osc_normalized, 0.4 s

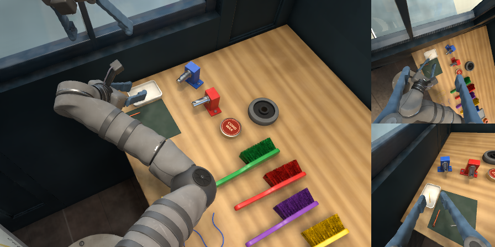R 575 68 106, 73 -2 -68, -2 -100 0, 40. L 539 100 358, 30 -7 -95, 46 -86 21, 124. Camera 189 -341 851, 43 25 -86, 54 -84 2

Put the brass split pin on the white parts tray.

done
